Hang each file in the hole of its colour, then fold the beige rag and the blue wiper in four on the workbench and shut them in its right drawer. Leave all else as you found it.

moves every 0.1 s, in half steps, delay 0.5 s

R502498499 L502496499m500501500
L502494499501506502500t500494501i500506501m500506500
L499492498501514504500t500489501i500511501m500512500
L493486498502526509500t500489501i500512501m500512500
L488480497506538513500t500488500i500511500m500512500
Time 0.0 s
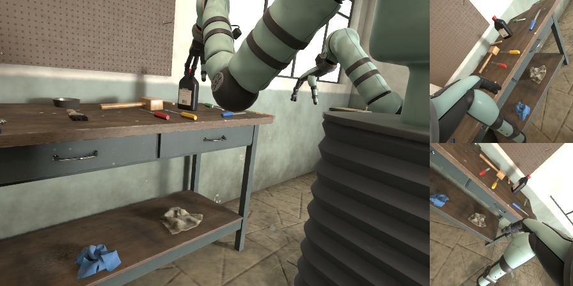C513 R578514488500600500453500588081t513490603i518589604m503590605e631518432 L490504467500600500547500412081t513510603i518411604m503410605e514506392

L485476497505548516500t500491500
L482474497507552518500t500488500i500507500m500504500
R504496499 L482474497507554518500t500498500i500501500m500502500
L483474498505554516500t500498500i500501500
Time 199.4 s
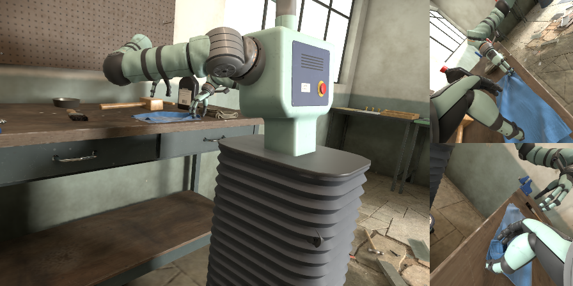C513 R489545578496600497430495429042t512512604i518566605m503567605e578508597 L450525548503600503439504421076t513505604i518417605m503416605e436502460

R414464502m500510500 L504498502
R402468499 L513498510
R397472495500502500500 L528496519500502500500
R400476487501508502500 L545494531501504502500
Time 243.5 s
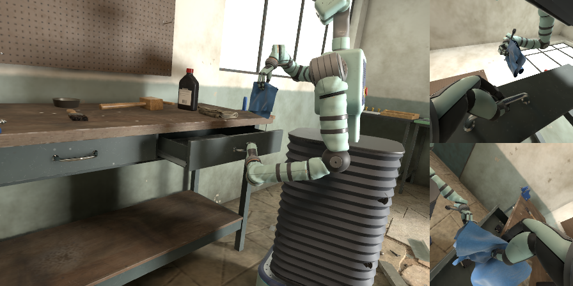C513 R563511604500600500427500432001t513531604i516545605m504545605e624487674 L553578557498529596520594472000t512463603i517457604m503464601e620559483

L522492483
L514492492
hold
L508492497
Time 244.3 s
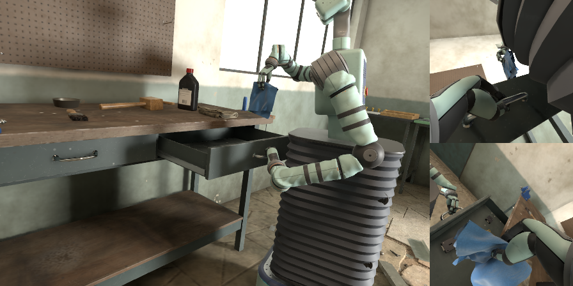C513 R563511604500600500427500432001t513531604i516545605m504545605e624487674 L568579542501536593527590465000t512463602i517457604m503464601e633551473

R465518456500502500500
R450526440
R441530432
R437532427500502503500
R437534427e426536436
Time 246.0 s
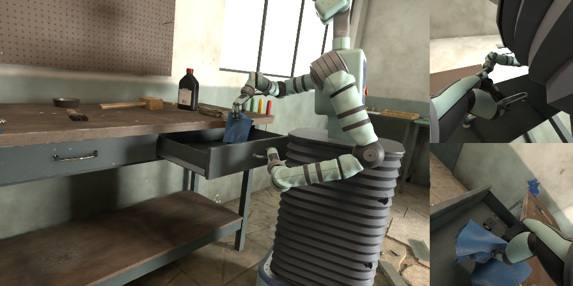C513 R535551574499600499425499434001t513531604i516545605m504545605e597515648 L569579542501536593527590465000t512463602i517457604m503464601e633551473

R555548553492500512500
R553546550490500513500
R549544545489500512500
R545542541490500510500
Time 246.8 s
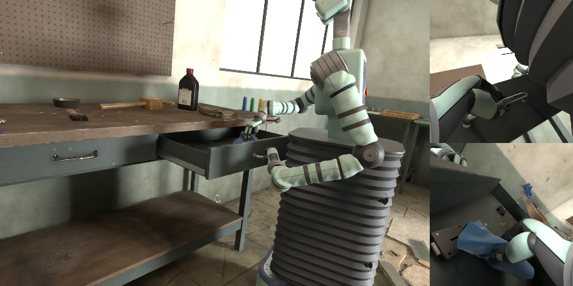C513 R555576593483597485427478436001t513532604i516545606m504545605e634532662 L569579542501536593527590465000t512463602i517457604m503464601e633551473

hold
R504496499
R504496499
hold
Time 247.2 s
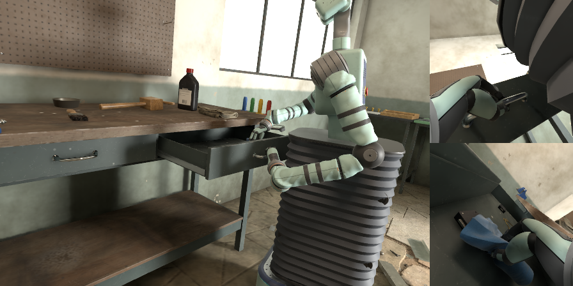C513 R561583599477595480428470437001t513532604i517545605m504545605e644531665 L569579542501536593527590465000t512463602i517457604m503464601e633551473

hold
R503496498
R502496496
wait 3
Rt502515494i500490496m500497498
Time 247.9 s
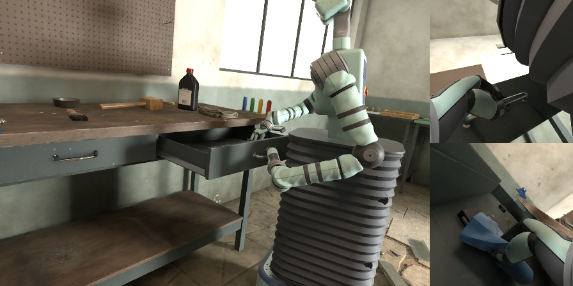C513 R561583600477595480428470437001t513532604i517545605m504545605e645531665 L569579542501536593527590465000t512463602i517457604m503464601e633551473

R506496501t501502498i501502499m500507500
R506496501502500499500t500486500i501516500m500518500
R506496501t500480501i501521500
R504494502502500499500t499480501i500519500m500516500
R504494502503500498500t500489500m500508500
R506494501i500503500
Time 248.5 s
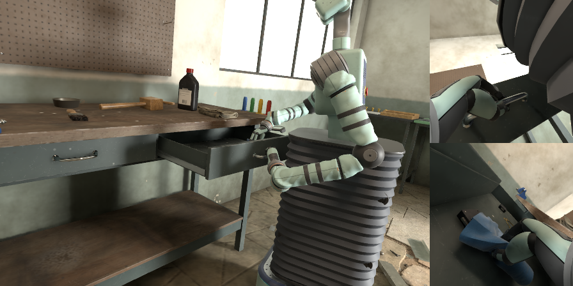C513 R561583599477595480428470437002t513532604i517546605m504546605e645531665 L569579542501536593527590465000t512463602i517457604m503464601e633551473

R506496501502500499500t500499500
R507496502503500498500
R506492501503500498500
R504482502505500496500
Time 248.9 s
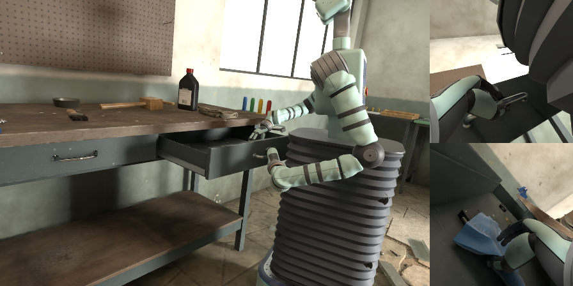C513 R561583600479596482428472437040t513513604i518566605m504565605e644531665 L569579542501536593527590465000t512463602i517457604m503464601e633551473

R504470502506500495500
R504450502508500491500
R504432502508502488500
R499416496510508487500
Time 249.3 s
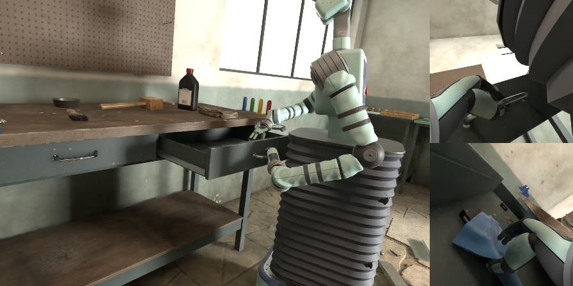C513 R562583600480597483427474436042t513512604i518567605m504566605e644530665 L569579542501536593527590465000t512463602i517457604m503464601e633551473

R493402488508514488500
R487388480507520489500
R481380477507524489500
R480378478505524491500
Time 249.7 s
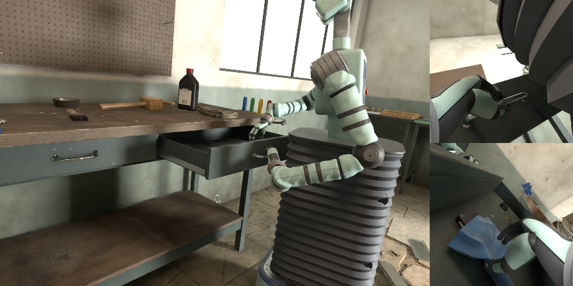C513 R562573601487599489425483436042t513512604i518567605m504566605e640525668 L569579542501536593527590465000t512463602i517457604m503464601e633551473

R480382488504522492500t500497500i500503500m500503500
R482390517503516495500t500494500i500506500m500506500e463418504
R482400548502510496500e501428514
R475420571500500500500
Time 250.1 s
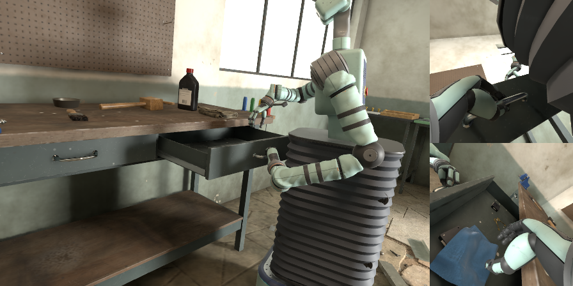C513 R559550597495600497416494446042t513512604i518567605m504567605e626513670 L569579542501536593527590465000t512463602i517457604m503464601e633551473

R464442583500492503500
R444472588498482504500
R430496589495476507500
R423508589496472508500
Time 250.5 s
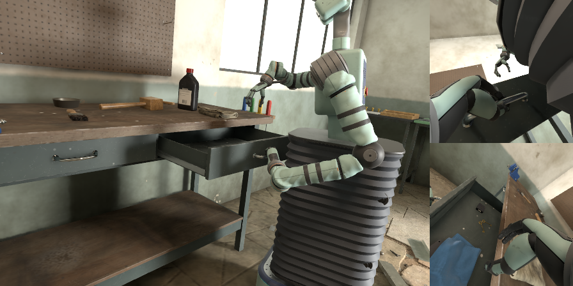C513 R554526601499600500410499457051t513508604i518571605m504571605e618495671 L569579542501536593527590465000t512463602i517457604m503464601e633551473

R423512587496472508500e465538479
R438512570498478507500e461532477
R459508548499484506500
R482502525
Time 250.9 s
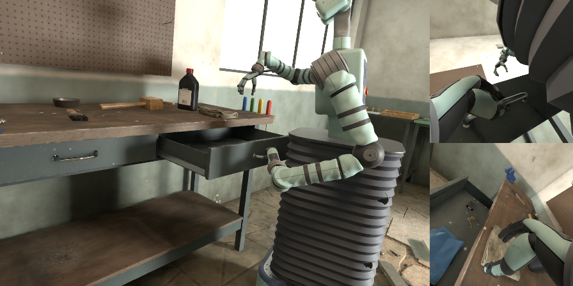C513 R541519620497600497416496446054t513506604i518572605m504572605e621494673 L569579542501536593527590465000t512463602i517457604m503464601e633551473

R498500507
hold
hold
hold
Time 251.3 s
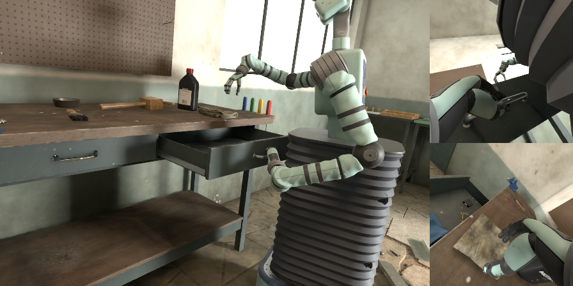C513 R527521635494600493427491432054t513506604i518572605m504572605e614499669 L569579542501536593527590465000t512463602i517457604m503464601e633551473

hold
R506496501
hold
R506496501
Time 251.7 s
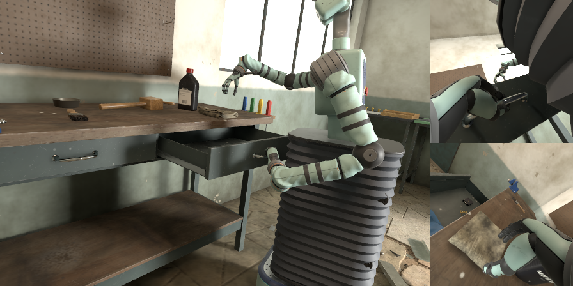C513 R526522636493600494427491432054t513506604i518572605m504572605e614499668 L569579542501536593527590465000t512463602i517457604m503464601e633551473

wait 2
R500508497497500505500
R495524494490500510500
R491542489486500514500
R487554487484500518500
R490558487487500516500
R495554491492500509500
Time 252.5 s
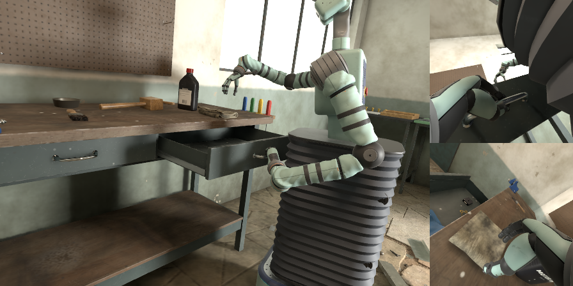C513 R525523636492599493427489432054t513506604i518572605m504572605e614501668 L569579542501536593527590465000t512463602i517457604m503464601e633551473

R498548494
R502540496
R503528498
R503516498501500502500
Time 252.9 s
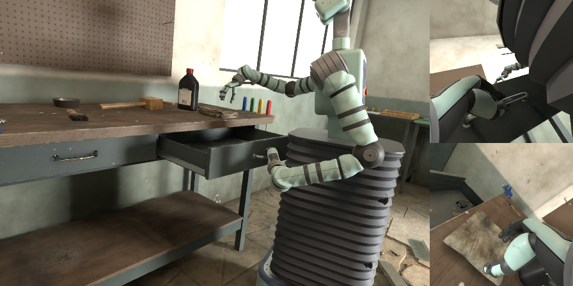C513 R522535633481597482429474434054t513506604i518572605m504572605e616513665 L569579542501536593527590465000t512463602i517457604m503464601e633551473

R504506499
R504500499
hold
hold
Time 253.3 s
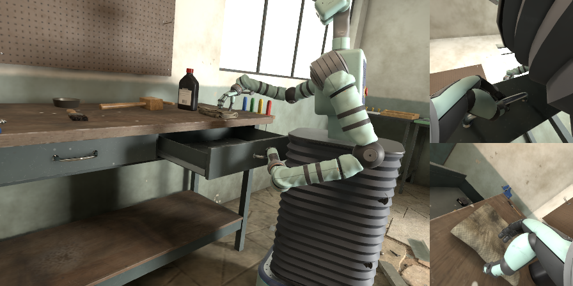C513 R521544632480596481430472434054t513506604i518572605m504572605e617519663 L569579542501536593527590465000t512463602i517457604m503464601e633551473

hold
hold
R504498499
hold
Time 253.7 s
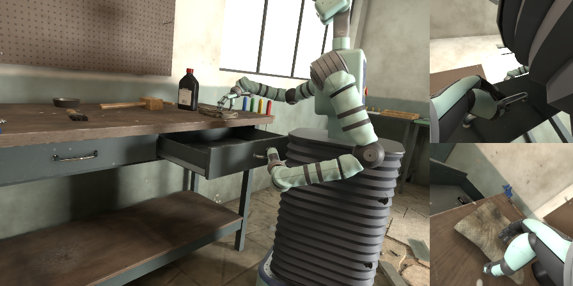C513 R521546632480596481430472434054t513506604i518572605m504572605e617520662 L569579542501536593527590465000t512463602i517457604m503464601e633551473

Rt500504500i500498500m500497500
R502496499t500503500i500499500m500499500
R500496497t500509500i500495500m500498500
R502496496t500504500m500496500
R502496496t500507500i500493500m500493500
R500496497t500504500m500489500
R500496497t500506500i500493500m500489500
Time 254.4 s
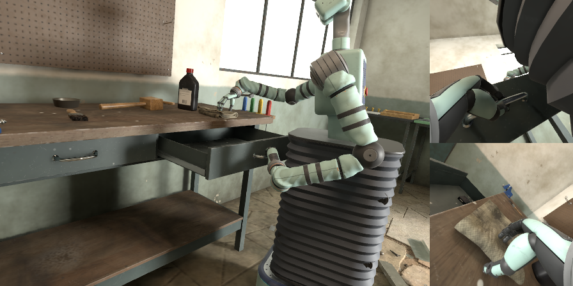C513 R521546632480596481430472434051t513508604i518572605m504571605e616520662 L569579542501536593527590465000t512463602i517457604m503464601e633551473

R501498494t500509500i500489500m500490500
R501500494t500506499i500495499m500500499
Rt501514497i500490498m500497499
R503498500t502519494i499487496m500494498
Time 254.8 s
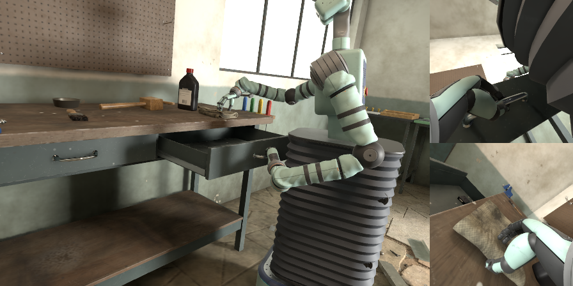C513 R520546631480596481430472434040t513514605i518566605m504566605e616520662 L569579542501536593527590465000t512463602i517457604m503464601e633551473

R503498500
hold
R504498499t501510497i500492498m500496500
Ri500491497m500496499
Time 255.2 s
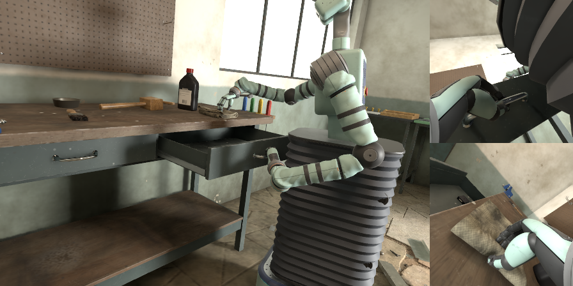C513 R519547630480596481430472434024t513522604i518558605m504558605e615520661 L569579542501536593527590465000t512463602i517457604m503464601e633551473

R504498499t501511496m500495499
R504500499t501512496i500490497m500495499
hold
hold
Rt501513495i500490497m500495498
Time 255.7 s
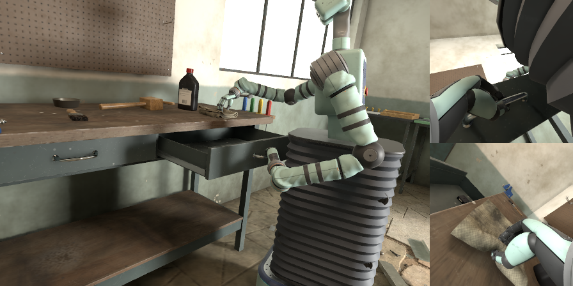C513 R519547630480596481430472434010t513530602i517552604m503553604e615520661 L569579542501536593527590465000t512463602i517457604m503464601e633551473

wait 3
Ri499490497m501495499
hold
hold
R502488499503500498500t501514495i500489496m500494498
R500476497505500493500
R498456494508500491500
R495438491511500488500
R493428485512502486500t501515495
R490422477512504486500
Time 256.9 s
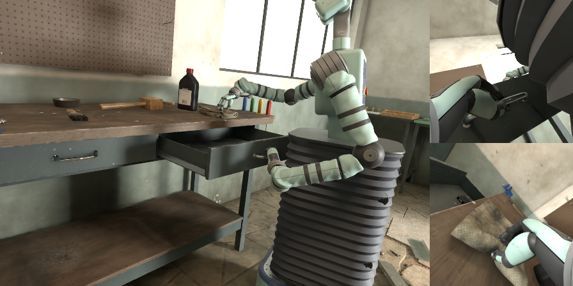C513 R519546630480596482430473434009t513530603i517551605m504552605e614520661 L569579542501536593527590465000t512463602i517457604m503464601e633551473

R485420466511506488500m500495498
R483420452510510490500i499489496m500494498
R480420447507512492500t501516494
R482422442505512493500
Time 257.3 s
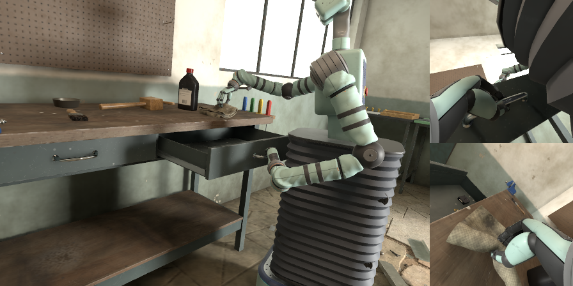C513 R517535628489599489427485433008t513530603i518551604m504551604e608509662 L569579542501536593527590465000t512463602i517457604m503464601e633551473

R493436437506510495500
R507456425505504496500
R522478416
R536494407500496500500
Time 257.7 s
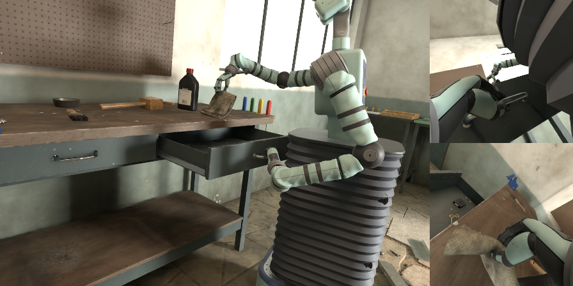C513 R512519619497600497422496438008t513530604i518550604m503550604e598495658 L569579542501536593527590465000t512463602i517457604m503464601e633551473

R542504402498494501500
R544506401498494501500
R545508403500494500500
R545508403500494500500
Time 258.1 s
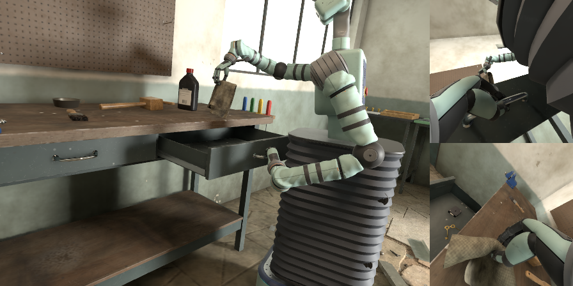C513 R512510605500600500419500441008t513530604i518550604m503550605e592487653 L569579542501536593527590465000t512463602i517457604m503464601e633551473

R543506407497494500500
R540506412497494500500
R532504434500496500500
R522500460
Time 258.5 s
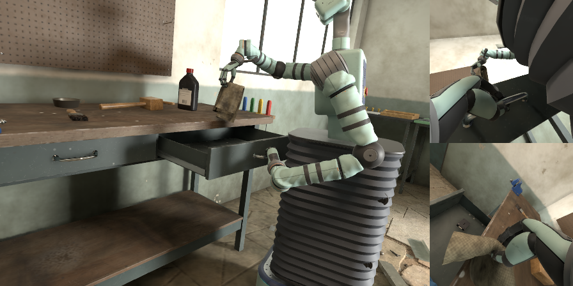C513 R521512581500600501422500438008t513530604i517550604m503550604e588486648 L569579542501536593527590465000t512463602i517457604m503464601e633551473

R513498482
hold
hold
hold
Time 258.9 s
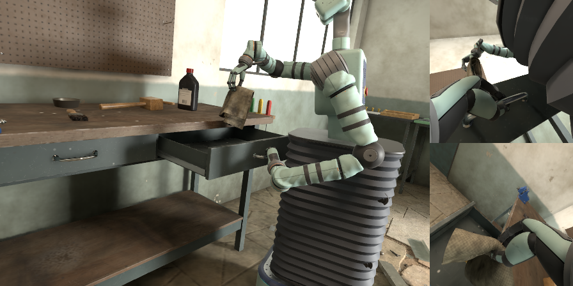C513 R529514562500600500424500435008t513530604i517550604m503550604e583485640 L569579542501536593527590465000t512463602i517457604m503464601e633551473

hold
R504496499500498500500
hold
hold
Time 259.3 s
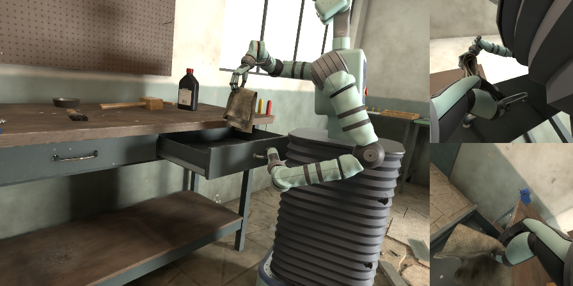C513 R530514560500600500424500435008t513530604i517550604m503550604e583484639 L569579542501536593527590465000t512463602i517457604m503464601e633551473

hold
hold
hold
hold
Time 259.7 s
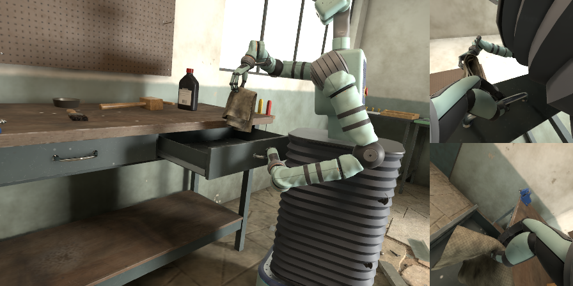C513 R530514560500600500425500434008t513530604i517550604m503550604e582484639 L569579542501536593527590465000t512463602i517457604m503464601e633551473

hold
hold
hold
hold
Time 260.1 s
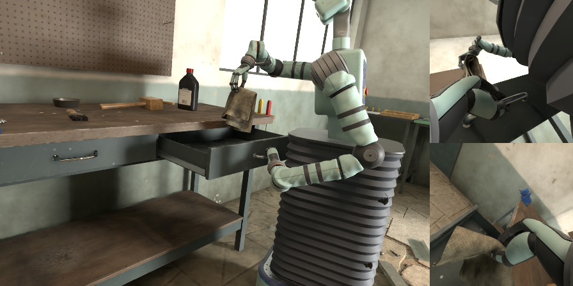C513 R530514560500600500425500434008t513530604i517550604m503550604e582484639 L569579542501536593527590465000t512463602i517457604m503464601e633551473

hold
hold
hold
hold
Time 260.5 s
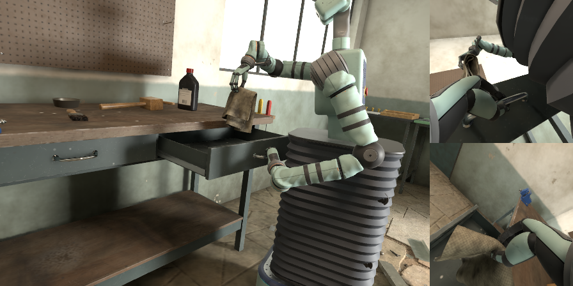C513 R530514560500600500425500434008t513530604i517550604m503550604e582485639 L569579542501536593527590465000t512463602i517457604m503464601e633551473

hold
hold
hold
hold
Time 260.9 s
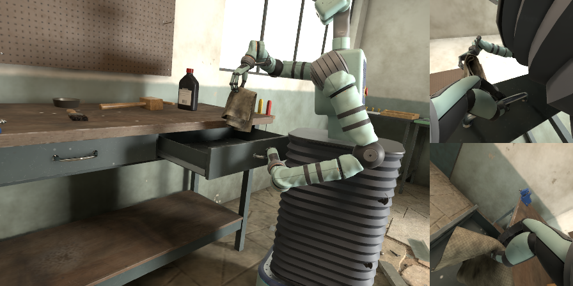C513 R530514560500600500425500434008t513530604i517550604m503550604e582485639 L569579542501536593527590465000t512463602i517457604m503464601e633551473

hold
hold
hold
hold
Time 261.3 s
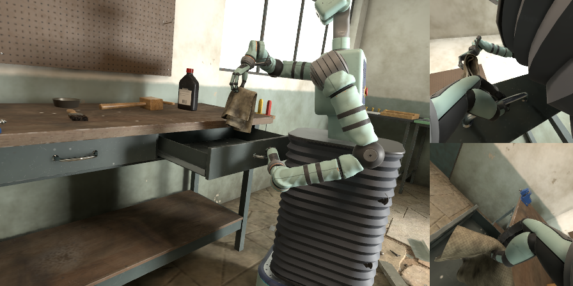C513 R530514560500600500425500434008t513530604i517550604m503550604e582485639 L569579542501536593527590465000t512463602i517457604m503464601e633551473

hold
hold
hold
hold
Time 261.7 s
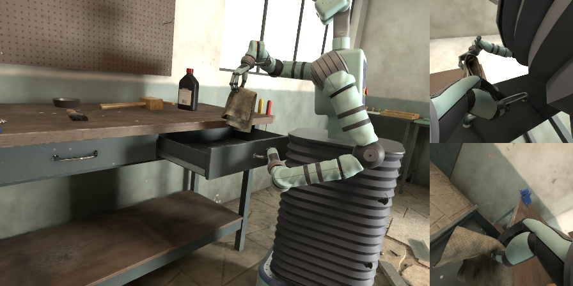C513 R530514560500600500425500434008t513530604i517550604m503550604e582485639 L569579542501536593527590465000t512463602i517457604m503464601e633551473

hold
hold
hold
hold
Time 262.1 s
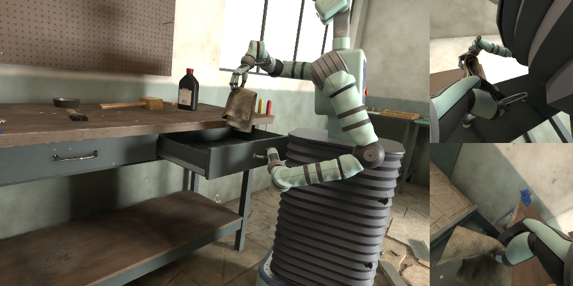C513 R530514560500600500425500434008t513530604i517550604m503550604e582485639 L569579542501536593527590465000t512463602i517457604m503464601e633551473

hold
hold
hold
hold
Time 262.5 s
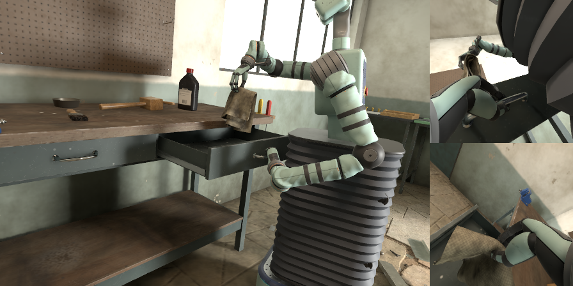C513 R530514560500600500425500434008t513530604i517550604m503550604e582485639 L569579542501536593527590465000t512463602i517457604m503464601e633551473

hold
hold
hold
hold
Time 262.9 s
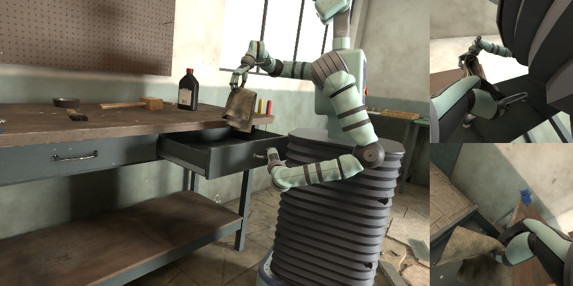C513 R530514560500600500425500434008t513530604i517550604m503550604e582485639 L569579542501536593527590465000t512463602i517457604m503464601e633551473

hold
R504510499
R504530499
R503558498
R500580497
R500592497
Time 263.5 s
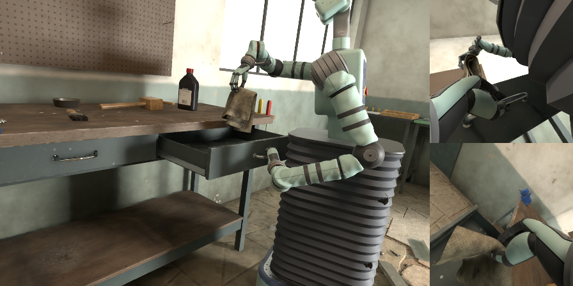C513 R530514560500600500425500434008t513530604i517550604m503550604e582485639 L569579542501536593527590465000t512463602i517457604m503464601e633551473

R503596498498500501500
R513590507497500502500
R526580520497500505500
R539570533493500508500
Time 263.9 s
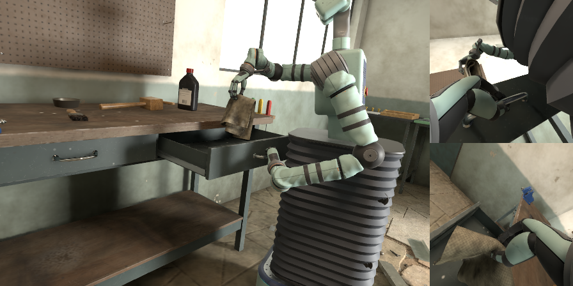C513 R529527559500600500425500434008t513530604i517550604m503550604e583493638 L569579542501536593527590465000t512463602i517457604m503464601e633551473

R548560544492500509500e565570546
R554554552492500509500
R557550552490500510500i500489496
R558548554492500512500
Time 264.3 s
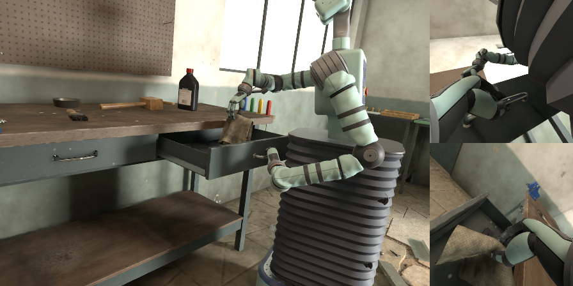C513 R531548561499600498425498434008t513530604i517550604m503550604e587508640 L569579542501536593527590465000t512463602i517457604m503464601e633551473

R556546555492500512500
R554544552490498510500
R552542546490500510500t501516494
R548538544490500510500
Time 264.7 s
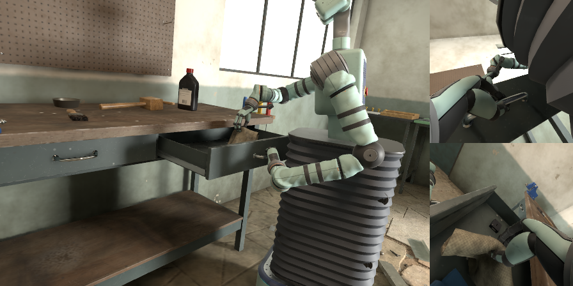C513 R541561571491599491425488435008t513530604i518550605m503550605e604522651 L569579542501536593527590465000t512463602i517457604m503464601e633551473

R542532540492500509500
R532524531493500508500m500494498
R522514518497500505500
R512506508i498488496
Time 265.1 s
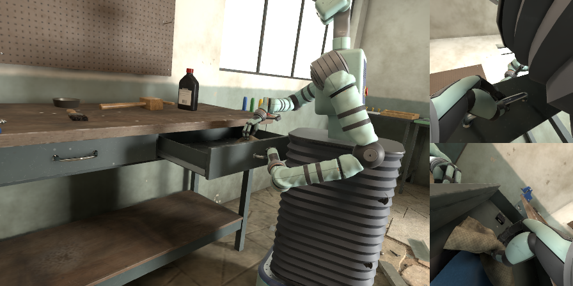C513 R552572582483597484427477436007t514531604i519551605m503551605e624529660 L569579542501536593527590465000t512463602i517457604m503464601e633551473

R507500502498500501500
Ri499487496m501493497
hold
R502496499t502516494i500487495
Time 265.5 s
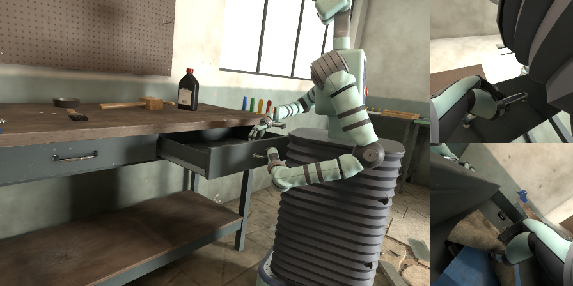C513 R559578589477595480428470437007t514531603i519551605m503551605e636530664 L569579542501536593527590465000t512463602i517457604m503464601e633551473

hold
hold
R504496502
Rt500511496i499492497m500497498
R507496502t499496500i499504500m500507500
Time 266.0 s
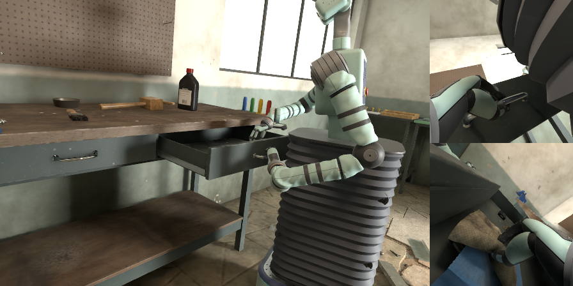C513 R559578589477595479429469437007t513531604i518550605m503550605e637530664 L569579542501536593527590465000t512463602i517457604m503464601e633551473

R508496504t499484501i499514500m500515500
R508496504t499481501i500516500m500515500
R508494504t500483500i500514499m500511500
R507494505t500492500i500506500
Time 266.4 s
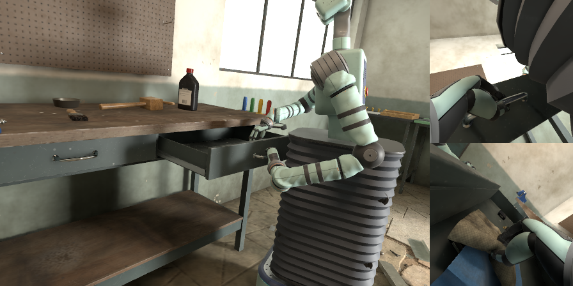C513 R559578589477595479429469437007t514531604i518550605m503550605e637530664 L569579542501536593527590465000t512463602i517457604m503464601e633551473

R507496505t500498500m500501500
R507496505i500499500
R508492504503500500500
R507478502506500495500
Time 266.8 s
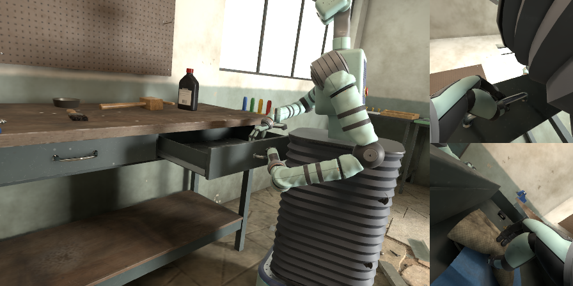C513 R560578590477595479429469437039t513514605i518566605m503566605e638530665 L569579542501536593527590465000t512463602i517457604m503464601e633551473

R504460502510502490500
R503440500513502484500
R500424497515504480500
R493408488513510482500
